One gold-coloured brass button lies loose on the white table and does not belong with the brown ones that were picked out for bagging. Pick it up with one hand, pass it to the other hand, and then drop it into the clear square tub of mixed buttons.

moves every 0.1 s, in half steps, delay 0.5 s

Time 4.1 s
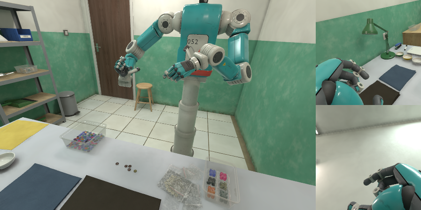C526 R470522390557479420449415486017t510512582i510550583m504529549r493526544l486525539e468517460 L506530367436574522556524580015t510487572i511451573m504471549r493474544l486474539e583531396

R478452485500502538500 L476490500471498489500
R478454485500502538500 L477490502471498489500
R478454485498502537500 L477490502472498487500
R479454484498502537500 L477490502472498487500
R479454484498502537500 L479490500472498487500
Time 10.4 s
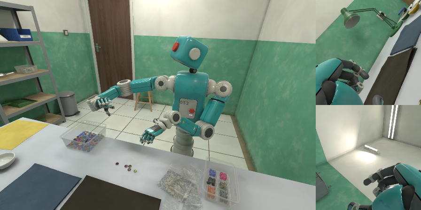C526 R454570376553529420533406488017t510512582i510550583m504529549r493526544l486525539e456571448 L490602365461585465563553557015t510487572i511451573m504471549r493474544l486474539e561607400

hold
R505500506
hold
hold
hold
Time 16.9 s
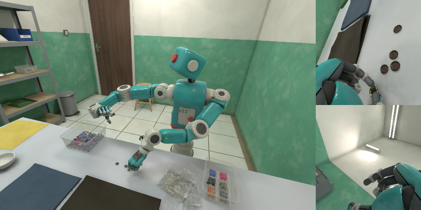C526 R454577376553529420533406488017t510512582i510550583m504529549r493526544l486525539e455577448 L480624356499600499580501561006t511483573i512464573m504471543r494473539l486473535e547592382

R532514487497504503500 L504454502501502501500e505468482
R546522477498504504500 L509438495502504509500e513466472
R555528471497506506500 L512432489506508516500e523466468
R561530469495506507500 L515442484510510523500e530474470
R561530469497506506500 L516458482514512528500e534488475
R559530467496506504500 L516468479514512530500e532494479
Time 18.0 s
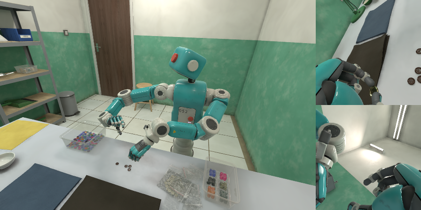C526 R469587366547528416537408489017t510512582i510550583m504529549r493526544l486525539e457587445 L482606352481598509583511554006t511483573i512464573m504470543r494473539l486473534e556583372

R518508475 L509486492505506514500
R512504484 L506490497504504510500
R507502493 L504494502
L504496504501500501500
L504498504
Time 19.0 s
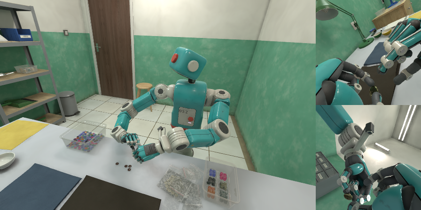C526 R483595352542527414539409490017t510512582i510550583m504529549r493526544l486525539e462598435 L485597345454585525583531547006t511483573i512464573m504470543r494473539l486473534e562584370

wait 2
L504498504
hold
R509500495t500506500i500496500
R515504481
R518506475i500496500
R514506479t500502500i500499500
R509502489t500506499i500494499m500500499r500500499
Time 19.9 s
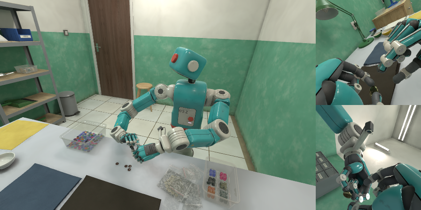C526 R483595352542527414539409490017t510512582i510550583m504529549r493526544l486525539e462598435 L485597345454585526583531547006t511483573i512464573m504470543r494473539l486473534e562584370

R506500497t500501500i500498500m499500500r500501500
Rt500504499i500495499m500500499
Rt500498500i500501500m500500501
Rt500503500i500497500
Ri500498501
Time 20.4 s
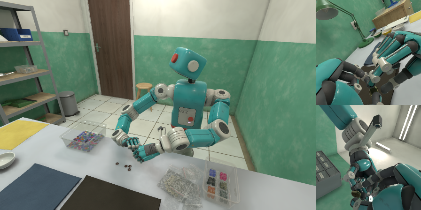C526 R485597347542527414539409490009t510518582i510546583m504529549r493526544l486525539e464600430 L485597345454585526583531547006t511483573i512464573m504470543r494473539l486473534e562584370

Rr500499500
Rt499504500i500496500
Rt500504500i501495500
Rt500504500i501495500
Ri501495500
Rt500503499i500496499
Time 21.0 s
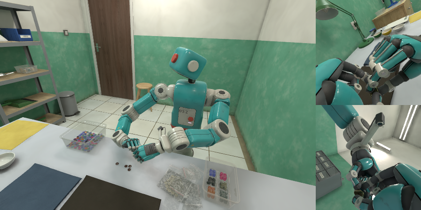C526 R486597347542527414539409490002t510523582i510541583m504529549r493527544l486525539e464600430 L485597345454585525583531547006t511483573i512464573m504470543r494473539l486473534e562584370

Rt501506498i501493497m500500498r500500499l500501499
Ri501494497r500500498l500500499
Rt500508498i501493498m500500498l500500498
Rm500500498r500500498l500500498
Rm500500498
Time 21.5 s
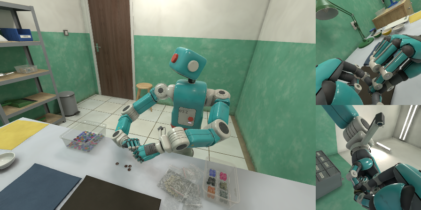C526 R486597347542527414539409490000t510525582i511536583m504529549r494526544l486525539e464600430 L485597345454585525583531547006t511483573i512464573m504470543r494473539l486473534e562584370

Ri501493497m500500498 Lt500496499i501503499
Lt501500500i500501500
Lt500502500i500498500
Lt500505500i499495500
Lt499507500i498488499m500500502r500500501l500500501
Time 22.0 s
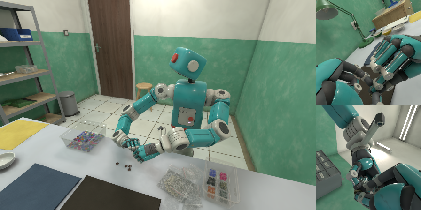C526 R486597347542527414539409490000t510526582i511535583m504529546r494526541l486526537e464600430 L485597345454585525583531547006t511483573i512464573m504470543r494473539l486473534e562584370

Lt500502499i499490499m500501503r500500502l500501502
Lt500498499i499494499m500500504r500500503l501502502
Lt500496500m500500503l500501502
R500496508 Lt500497500m500500503r500500503l500500503
R493492520 Lr500501502
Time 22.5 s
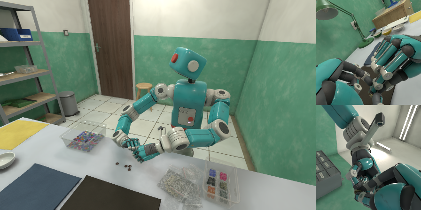C526 R486597347542527414539409490000t509527582i511535583m504529545r494526541l486526536e464600430 L485597345454585525583531547011t511486573i512461574m504470543r494473539l486473534e562584370

R483490535501504499500 Lr500500502
R472486550503508497500t502507497m500500499r500501499l500501499 L506498503
R465488554506516495500 L511498503
R457494548510524493500 L520496504
R454498542513530491500 L531494501t499511500i499488500
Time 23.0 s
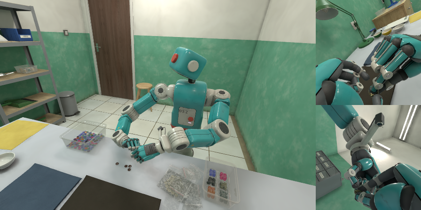C526 R485596347542527414539409490000t509527582i511535583m504529545r494526541l486526536e464600431 L485597345454585526583531547013t511485572i511453573m504471548r494473542l486474538e562584370

R453500540513534491500 L543492499t499512500
R453500540513534491500 L550490498
R453500540516534491500 L551490499i500497500
R453500540515534489500 L551492499
R451500542513534491500 L551492499
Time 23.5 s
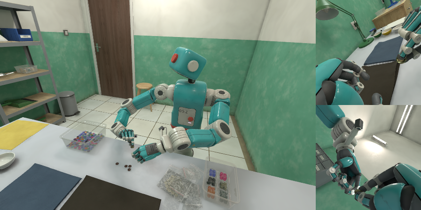C526 R475594359531531410533408480000t510527582i511535583m504529544r494527540l486527535e461595447 L488597345454585525583531547013t511485572i511453573m504471549r494473544l486474539e566585369

R450498540513534491500 L551490499
R452498539515534489500 L550490501
R453498538515534489500 L548490499
R452498539513534491500 L550492498
R452500539513534491500 L550492498
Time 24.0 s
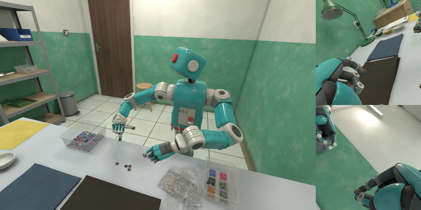C526 R461595369506542409515410460000t510527582i511535583m504529544r494527540l486527535e464594461 L500595344454585525583531547030t510496572i510442573m504471549r494473544l486474539e577587367

R452500539513534491500 L550492498
R450498537515534489500 L550490498
R452498536515534489500 L550490498
R452500536515534489500 L550492498
R450498537513534491500 L551492499
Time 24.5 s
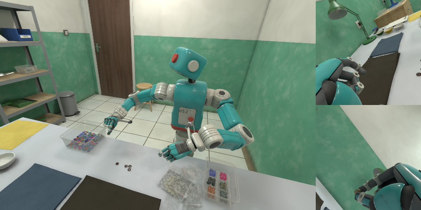C526 R447596379483554417492416447000t510527582i511535583m504529544r494527540l486527535e469593469 L513593343454585525583531547030t510496572i510442573m504471549r494473544l486474539e588588368

R450498537515534492500 L550490498e535490509
R450498537515534492500 L548492499
R450500537515534489500 L548492499
R452500536515534489500 L550492498
R450510532513532491500 L550490498
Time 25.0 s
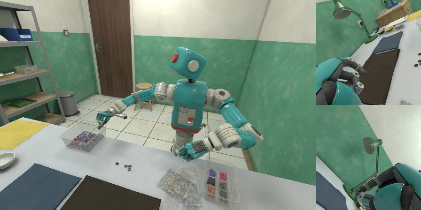C526 R433596389466566434466425443000t510527582i511535583m504529544r494527540l486527535e471593472 L526591342454585526583531547030t510496572i510442573m504471549r494473544l486474539e598588370

R448532526512528492500 L550490498
R457550515509520495500e487504480 L545492499
R473558500504510499500 L538494500
R486552494 L530496500
R493538495500500500500 L520496501
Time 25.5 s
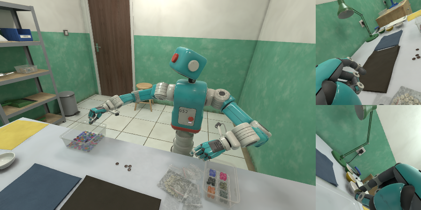C526 R419597399455578456443437448000t510527582i511535583m504529544r494527540l486527535e469591471 L538589341454585525583531547030t510496572i510442573m504471549r494473544l486474539e606586373

R497522500 L511498500
R500508500
hold
L503498503
hold
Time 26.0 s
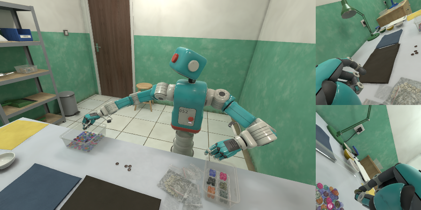C526 R410609401453581466435441452000t510527582i511535583m504529544r494527540l486527535e468594467 L547587341454585526583531547030t510496572i510442573m504471549r494473544l486474539e611585375

hold
L501500501
L500500500
hold
hold
hold
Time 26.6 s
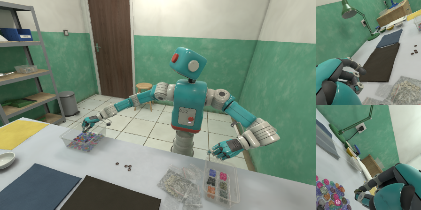C526 R410612401453581466435442452000t510527582i511535583m504529544r494527540l486527535e468595466 L549587341454585526583531547030t510496572i510442573m504471549r494473544l486474539e612585376

Rt500504499i500497499
Rt501500500i500499500
Rt500498500i500502500
Rt500496500i499504500
Rt500491499i499509499m500500501r500500501l500500501
Rt500492500m500501502l500499502
Rt500495500m500501503
